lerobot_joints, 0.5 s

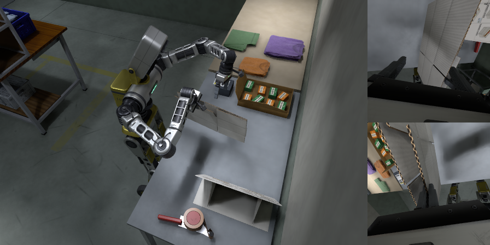R joints 88 30 -66 117 94 -84 102, 367 7 349, 11 45 -88, -22 -86 -47, 3. L joints 109 27 -82 76 115 -100 41, 478 91 415, -6 -25 -97, -24 -94 26, 110. Torso joints 472. Base. Camera 645 -933 1411, -23 59 -77, 95 32 -4
{"right_j1.pos": 88.2, "right_j2.pos": 29.9, "right_j3.pos": -65.8, "right_j4.pos": 116.8, "right_j5.pos": 94.0, "right_j6.pos": -84.1, "right_j7.pos": 101.8, "right_grip.pos": 3, "left_j1.pos": 108.8, "left_j2.pos": 27.5, "left_j3.pos": -82.4, "left_j4.pos": 75.9, "left_j5.pos": 114.6, "left_j6.pos": -100.0, "left_j7.pos": 40.7, "left_grip.pos": 100, "t1.pos": 472.2, "forward.pos": 0.0, "left.pos": 0.0, "turn_left.pos": 0.0}

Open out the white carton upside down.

{"right_j1.pos": 88.2, "right_j2.pos": 29.7, "right_j3.pos": -65.8, "right_j4.pos": 116.8, "right_j5.pos": 93.9, "right_j6.pos": -84.1, "right_j7.pos": 101.7, "right_grip.pos": 0, "left_j1.pos": 110.7, "left_j2.pos": 19.9, "left_j3.pos": -85.7, "left_j4.pos": 77.5, "left_j5.pos": 110.7, "left_j6.pos": -101.6, "left_j7.pos": 47.4, "left_grip.pos": 100, "t1.pos": 472.2, "forward.pos": 0.0, "left.pos": -0.1, "turn_left.pos": 0.0}
